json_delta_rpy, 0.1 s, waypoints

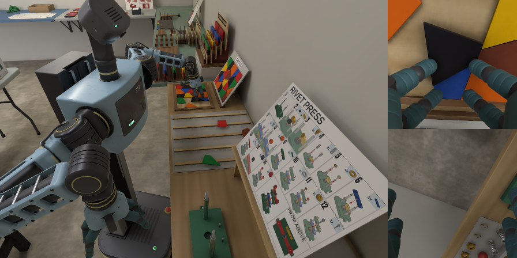R 249 -402 229, 0 0 -100, 73 68 0, 112, tips 19 -66 131, 19 66 131, -19 66 131, -19 -66 131. L 237 570 32, 22 10 -97, -41 91 1, 32, tips 18 25 131, 19 -24 132, -19 -18 130, -19 19 130. Base. Camera 486 -607 747, -18 75 -63, 97 23 0

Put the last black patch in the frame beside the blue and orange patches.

{"right": {"position": {"x": 0.7, "y": -0.3, "z": -0.3}, "rotation": {"roll": -0.1, "pitch": -0.1, "yaw": 0.4}, "ring": {"ring_x": 0.0, "ring_y": 0.1, "ring_z": 0.0}}, "left": {"position": {"x": 0.5, "y": -0.3, "z": -2.6}, "rotation": {"roll": -0.1, "pitch": 0.1, "yaw": -0.3}, "grip": 0.16, "thumb": {"thumb_x": 0.0, "thumb_y": -1.9, "thumb_z": -0.9}, "index": {"index_x": 0.0, "index_y": 4.0, "index_z": -2.0}, "middle": {"middle_x": 0.0, "middle_y": -1.9, "middle_z": 0.0}, "ring": {"ring_x": 0.0, "ring_y": 1.3, "ring_z": 0.0}}, "base": {"forward": -0.3, "left": 0.1, "turn_left": 0.0}}
